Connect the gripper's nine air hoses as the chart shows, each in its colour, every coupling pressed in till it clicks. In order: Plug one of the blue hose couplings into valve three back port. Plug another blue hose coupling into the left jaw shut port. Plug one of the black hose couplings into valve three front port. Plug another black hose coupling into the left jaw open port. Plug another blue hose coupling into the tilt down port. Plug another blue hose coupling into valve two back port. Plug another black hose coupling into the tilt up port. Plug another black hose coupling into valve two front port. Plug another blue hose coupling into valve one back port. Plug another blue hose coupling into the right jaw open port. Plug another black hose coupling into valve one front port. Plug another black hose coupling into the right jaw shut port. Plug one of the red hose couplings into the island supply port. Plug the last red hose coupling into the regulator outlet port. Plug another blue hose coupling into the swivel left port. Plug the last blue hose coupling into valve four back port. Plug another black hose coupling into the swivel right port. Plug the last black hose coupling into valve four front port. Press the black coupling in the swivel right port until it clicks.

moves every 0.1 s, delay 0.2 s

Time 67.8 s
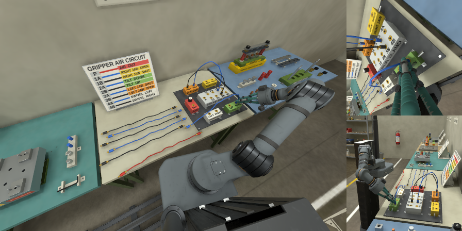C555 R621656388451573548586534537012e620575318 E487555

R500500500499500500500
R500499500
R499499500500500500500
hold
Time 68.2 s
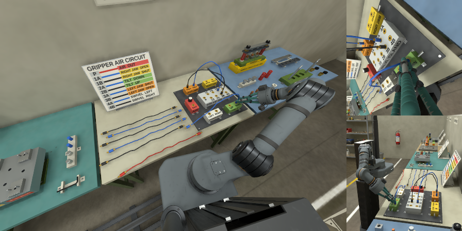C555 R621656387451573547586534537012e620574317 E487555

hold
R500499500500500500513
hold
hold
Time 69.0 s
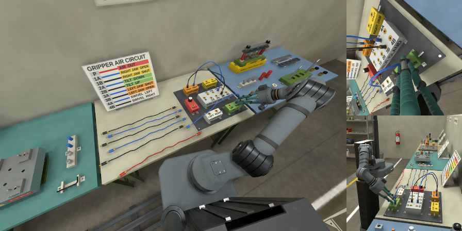C555 R621656387451574547587534537025e619574317 E487555

R506491494496497501500
R509485488492494501500
R509479481489492502500
R502480476488492502500
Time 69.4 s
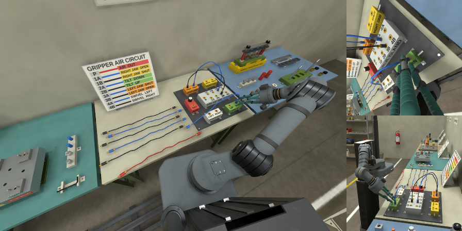C555 R622654386450574544586536538025e620574317 E487555

R489487473489494501500
R475493470490495500500
R465496467490495499500e480474487
R459498466490495499500
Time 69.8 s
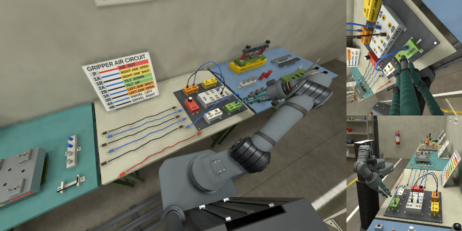C555 R622646376445579527581543540025e620575319 E487555

R457500467490495499500
R455501470490495500500
R452503475490494501500
R450505480490493502500
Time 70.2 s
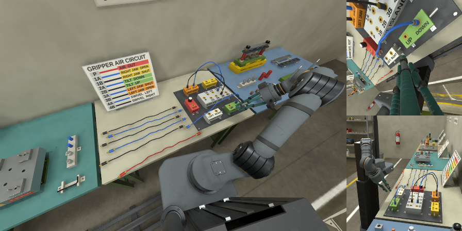C555 R606646363445583512579547538025e610563313 E487555

R448507486490493503500
R448509491490493503500
R447510496491493504500
R447511500492493505500
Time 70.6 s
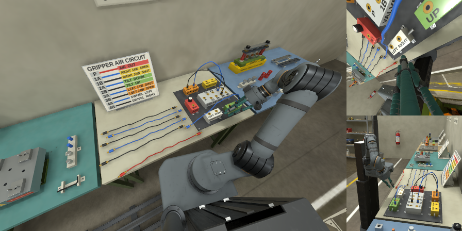C555 R585648354443582496575554538025e600557314 E487555

R448512502493492505500
R449513504493493505500
R450514503493493505500
R456518500493494505500e481519529
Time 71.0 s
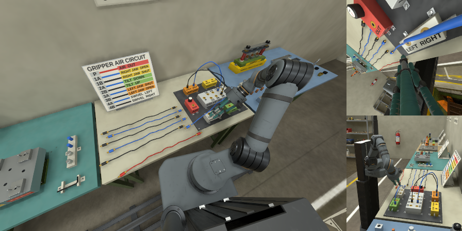C555 R562652353439577480567563539025e591559325 E487555

R464522497493494504500e483521526
R474522494495495503500e487520522
R483520494496497502500
R491514495
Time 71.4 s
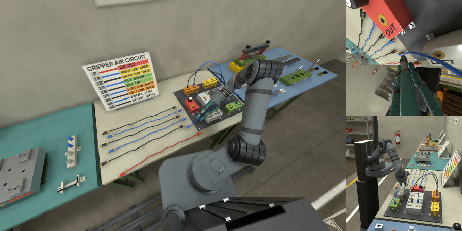C555 R543660353437569465559572537025e582567339 E487555

R497506498500500500500
hold
R500500500500500500500
hold
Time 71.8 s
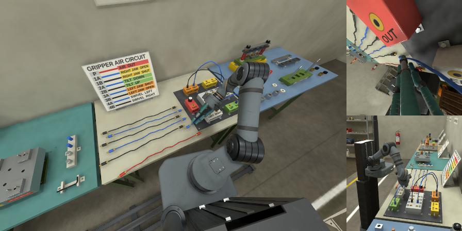C555 R538666351437567460556574536025e580571343 E487555

hold
hold
hold
hold
R501500501
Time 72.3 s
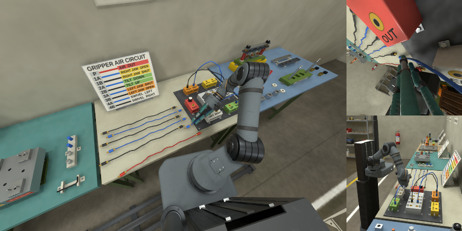C555 R538666351437567460556574536025e579572344 E487555

hold
hold
hold
R496501497501501497496
R491504493503503495500
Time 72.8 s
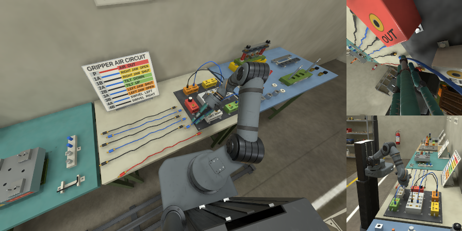C555 R538666352437567460556574536025e580572344 E487555

R486506491504504493500
R486507490504503493500
R489509493503502495500
R493510496502502497500
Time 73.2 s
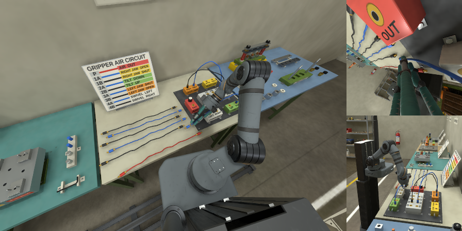C555 R536667350439571464561571536021e576568340 E487555

R496507498
R498504499500500500500
R499502500
R500501500
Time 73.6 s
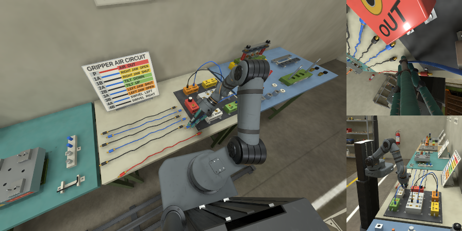C555 R531671347444576469567565537021e573566338 E487555

hold
R500500500500500500479
hold
hold
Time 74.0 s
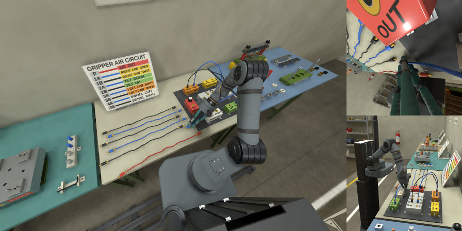C555 R531672347444576468567565537021e573566338 E487555

hold
hold
hold
hold
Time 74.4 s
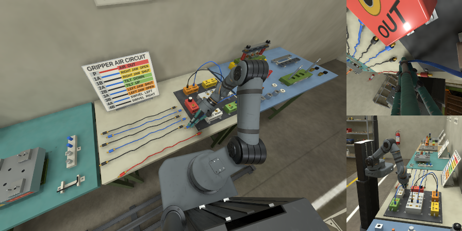C555 R531672347443576468567565537012e573566339 E487555

hold
R500501500
hold
hold
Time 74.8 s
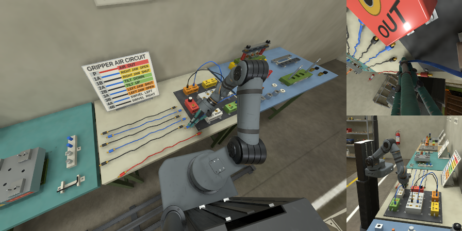C555 R531672347443576468566565537012e573566339 E487555

R504492504502500497500
R508483510504500494500
R515474518506499489500
R522470525508499485500
R528471532510499480500
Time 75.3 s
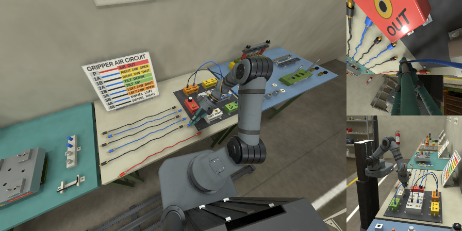C555 R533667350448581471570559540011e572563336 E487555

R533473535511499477500
R534474537511499475500
R534473538512499475500
R535474539513499475500
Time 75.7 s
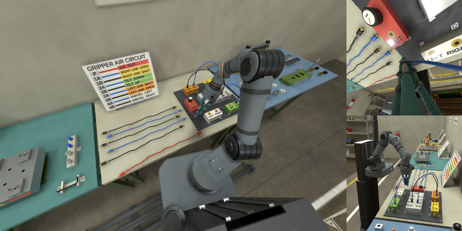C555 R546655363475596484583529547011e568552327 E487555

R535475540514498475500
R533477543514497476500
R531479545515497477500
R529483548516496478500e490505508
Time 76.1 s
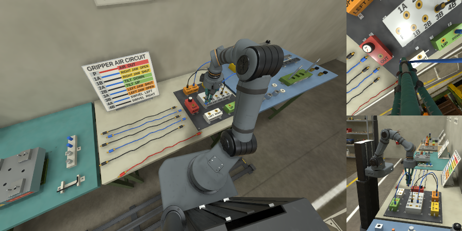C555 R561644379511599503585489551011e562548324 E487555

R525488549516494480500
R521495547515493483500
R516502544514493485500
R512513535512494488500
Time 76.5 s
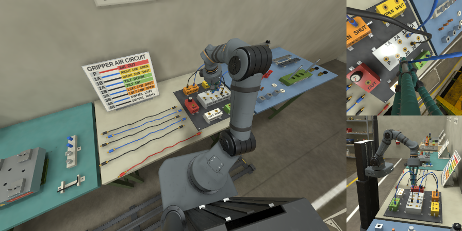C555 R573638400539589525573454550011e558550328 E487555

R508523525510494490500
R505526514507496494500
R501523506504498497500
R500514501
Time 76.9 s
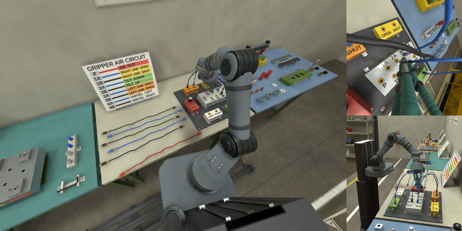C555 R579644413550576542560435546011e555555334 E487555

hold
hold
R501500499
hold
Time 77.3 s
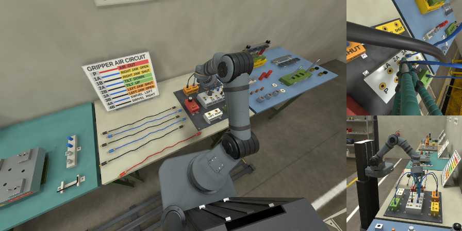C555 R579649414551574544558433545011e554559336 E487555

hold
hold
R503502499497500501500
R505503499494500502500
R504504500
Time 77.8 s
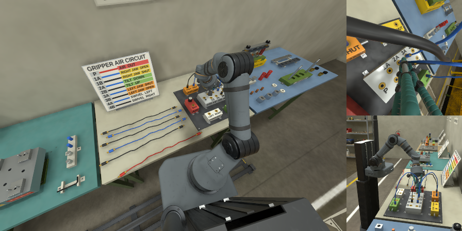C555 R579649414551574544558433545011e554559336 E487555

R501506500
R500507499
R500506500
R500507500
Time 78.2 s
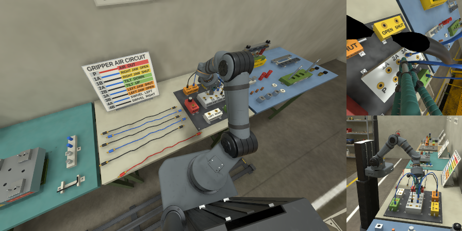C555 R580651414550577540560436549011e555559338 E487555

R500508500
R500507499499500500500
hold
hold
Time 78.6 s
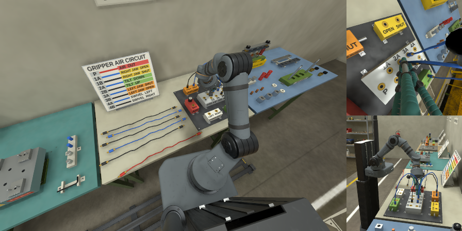C555 R580653414550577541559436548011e555560339 E487555

hold
R501505500499500502500
R501508500500500504500
R501512501500500504500
R500515501
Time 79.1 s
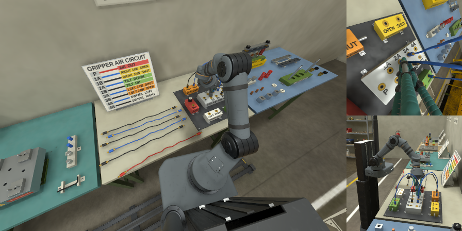C555 R580654414549577540560436549011e555561339 E487555

hold
hold
R500506500498500501500
R499502499
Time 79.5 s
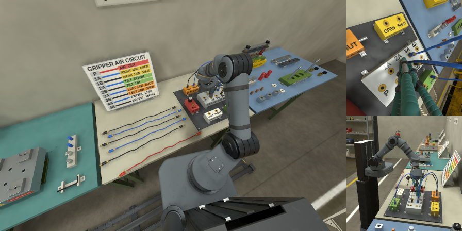C555 R580655415548577542561437548011e556561340 E487555

R499500499
R499498499
hold
hold
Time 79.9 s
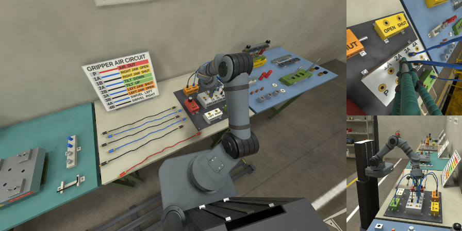C555 R580655414547578541561438549011e556561339 E487555

hold
R499498499500500500514
hold
hold
hold
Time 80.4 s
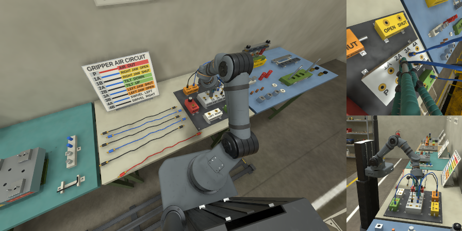C555 R580655414547579540562438549012e556561339 E487555

hold
hold
R498497498500500499500
R494490495
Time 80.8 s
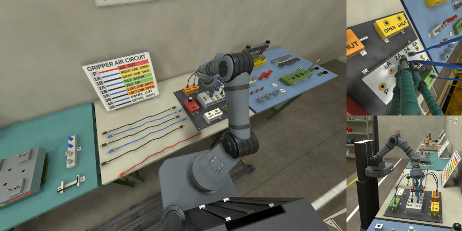C555 R580655414547579540562438549025e556560339 E487555

R487483489499498498500
R480478483497497497500
R472481477496496496500
R465490472495494495500
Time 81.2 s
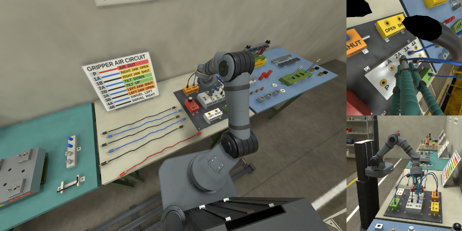C555 R577651411547578541560438550025e555558336 E487555

R461498469494492493500
R458503468493492492500
R457506468492492492500
R456507468492492492500e470502494
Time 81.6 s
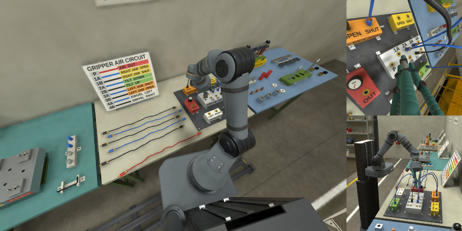C555 R563645400549577540550437559025e547552329 E487555

R456507468492492492500e468506495
R457508469492493492500
R455509471492493492500
R454510472491492492500
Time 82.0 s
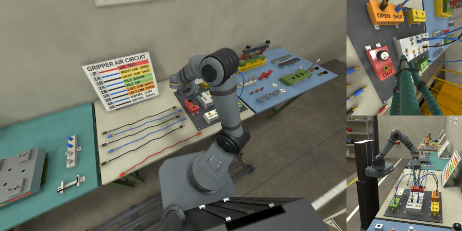C555 R544647386554575538534439571025e534553326 E487555

R453510473491492492500
R454510474491493491500
R454511475491494491500
R454512476491493491500
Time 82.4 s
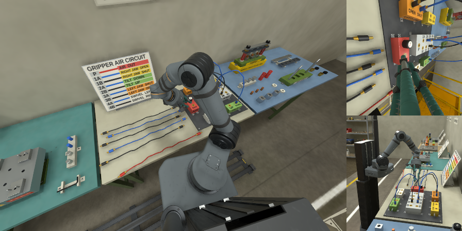C555 R524651374558573536518445582025e517556325 E487555

R458515478491493491500
R465521481491494492500
R476524487493495494500
R488523494496496496500
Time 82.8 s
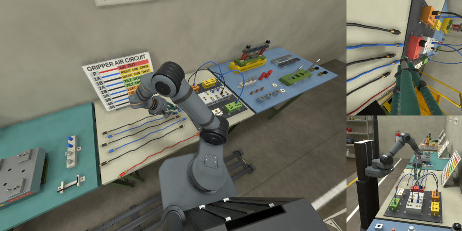C555 R505656364565569533502455589025e495564325 E487555

R496517498498497498500
hold
hold
hold
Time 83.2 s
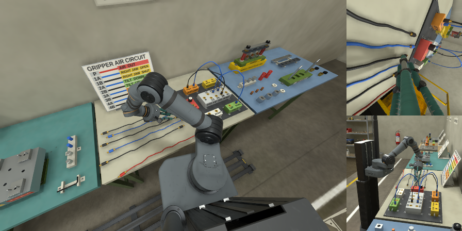C555 R498665360568566532494462592025e484572325 E487555

hold
hold
R506503503499500501495
R511506505
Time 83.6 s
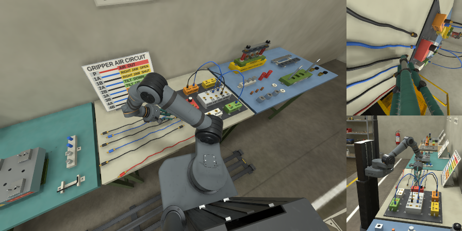C555 R498666360568566532494462592025e484572325 E487555

R515509506500501501500
R515510506500501501500
R513511505
R509510503500501500500e504507504
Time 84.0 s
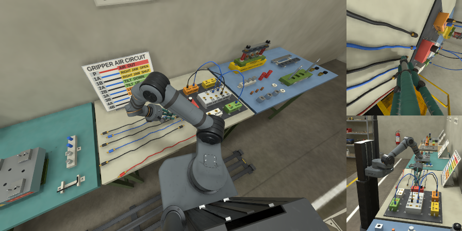C555 R502668362567567531495463593020e486572326 E487555

R504508502e503506502
R501505501e501503501
R500502500e501503500
R500502500e500502500
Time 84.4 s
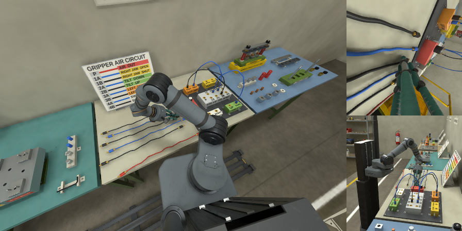C555 R506672363567568530496463593020e488575328 E487555

hold
hold
R500502500499500500490
R500502500499500500490
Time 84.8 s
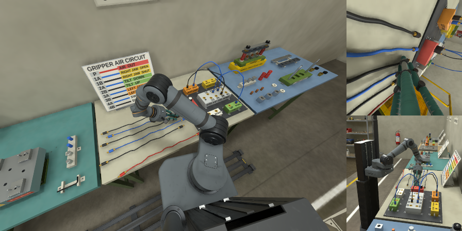C555 R506673364567567530496463593020e488576328 E487555

R500502500500500500490
R501501500500500500485
hold
hold
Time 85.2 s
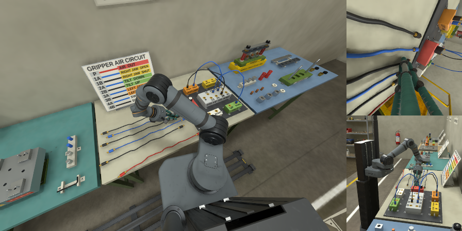C555 R506673363567567530495463593014e488576328 E487555

hold
hold
R500500500
hold
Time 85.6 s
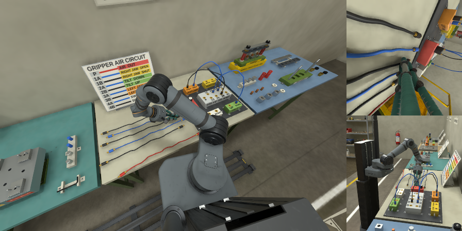C555 R506673363567567530495463593012e488576328 E487555

hold
R503494500500501502500
R507486501500502504500
R512476502501503505500
R515468503501504506500
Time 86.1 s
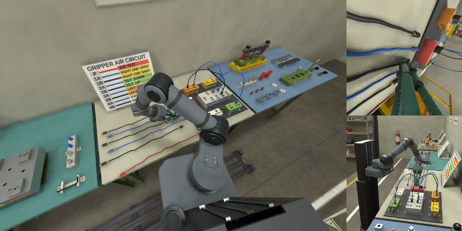C555 R507671363566569530497463593012e490575328 E487555

R518464504501505508500
R522464505502506509500
R530470509503506512500
R536477513503507515500
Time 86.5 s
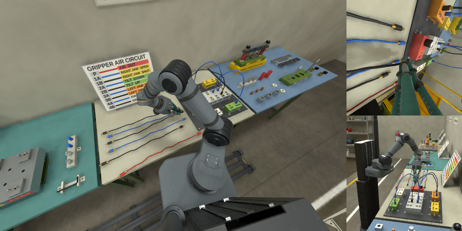C555 R514658365559576527507462592012e504562327 E487555

R542485517503508519500
R545490519504508521500
R547493519504508522500
R548493518504509522500
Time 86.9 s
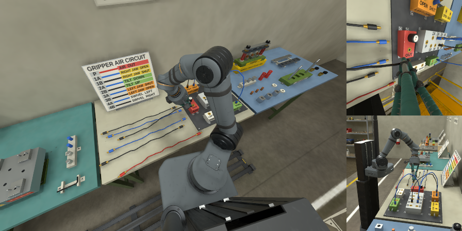C555 R527649370545586526523461589012e530550322 E487555

R548493515503510522500
R549493513503510522500
R551494510504511521500
R552494508503512521500
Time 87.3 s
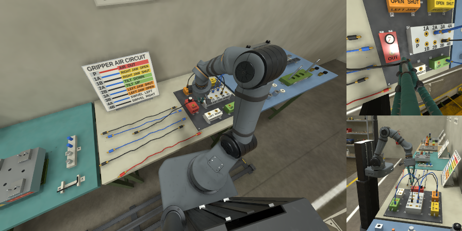C555 R550646378515595526550470581012e556545314 E487555

R552495505502513521500
R552496503502513521500
R552497501502514521500
R551497499502514522500
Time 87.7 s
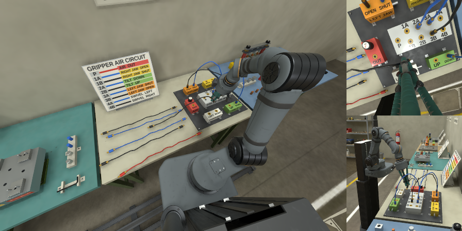C555 R572644381489595530571486569012e573545308 E487555

R551497499501514522500
R549499499501514521500
R541506500502513520500e544526502
R531513501502512518500
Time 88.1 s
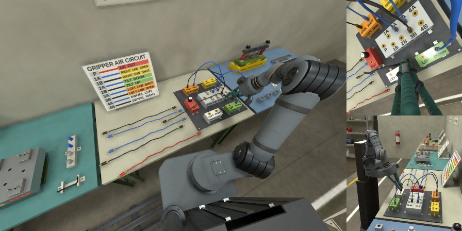C555 R595642381466587536585511552012e592551308 E487555

R518517501502509514500
R506518502501506509500e517513507
R500512501500503504500e507505506
R499505500500501501500
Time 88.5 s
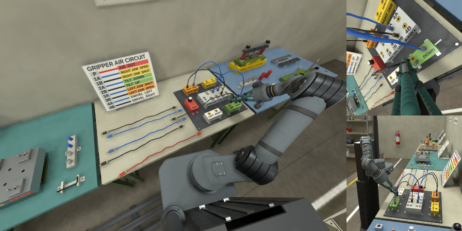C555 R606648381452576545586531540012e608561309 E487555

hold
hold
hold
hold
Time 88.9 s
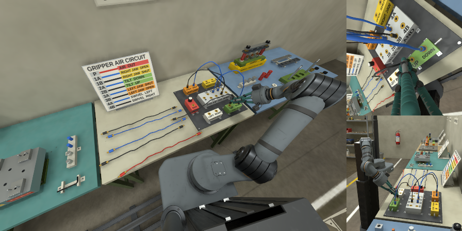C555 R606650381451574546586533538012e610563310 E487555

hold
hold
hold
R501501499500500501500
